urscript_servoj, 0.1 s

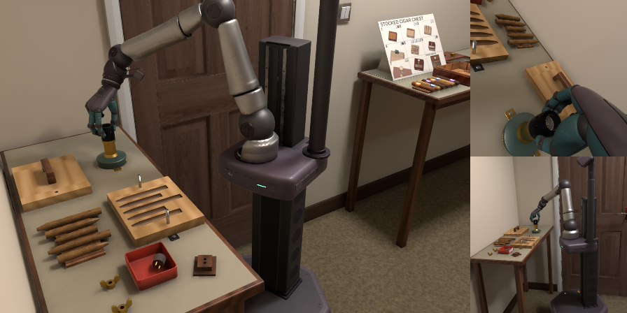R joints 86 22 21 94 33 58 -88, 320 -394 116, -1 1 -100, 100 7 -1, 34, tips 15 22 124, 24 71 125, 6 71 125, -10 41 58, -22 41 53. Torso joints 609. Base. Camera 1079 676 674, -71 -53 -47, -59 80 -1
servoj([1.5086, 0.3849, 0.3591, 1.6392, 0.5692, 1.0087, -1.5290])
rq_move(166)
set_thumb([0.015, 0.022, 0.124])
set_index([0.024, 0.071, 0.125])
set_middle([0.006, 0.071, 0.125])
set_ring([-0.010, 0.041, 0.058])
set_little([-0.022, 0.041, 0.053])
set_torso([0.609])
set_base([0.000, 0.000, 0.0000])

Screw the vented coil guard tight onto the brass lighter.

servoj([1.4051, 0.2291, 0.2692, 1.8300, 0.5785, 0.6611, -1.0959])
rq_move(205)
set_thumb([0.019, 0.055, 0.113])
set_index([0.022, 0.054, 0.120])
set_middle([0.005, 0.055, 0.119])
set_ring([-0.010, 0.041, 0.057])
set_little([-0.022, 0.042, 0.051])
